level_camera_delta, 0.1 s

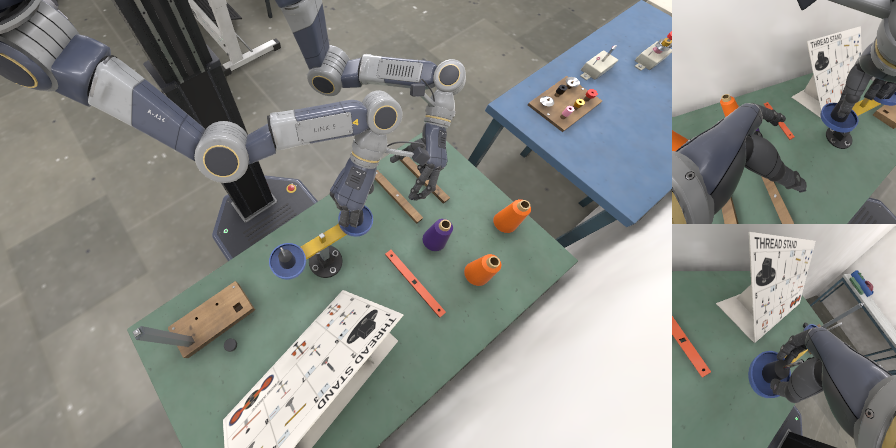R 37 688 329, 0 100 0, -47 0 -88, 32, tips 15 23 124, 24 70 125, 6 71 126, -9 41 58, -22 40 52. L 159 697 430, -57 79 -23, -37 0 93, 96, tips 15 11 124, 24 -103 125, 6 -104 125, -10 -40 66, -22 -39 60. Base. Camera 900, -1 92 40, 100 1 0

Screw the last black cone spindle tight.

R500501499500450500506t500496500i500504500m500503500r500500502l501499504 L499500500500500500500t500499500i500498500m500500500r500500500l500500500 B500500500
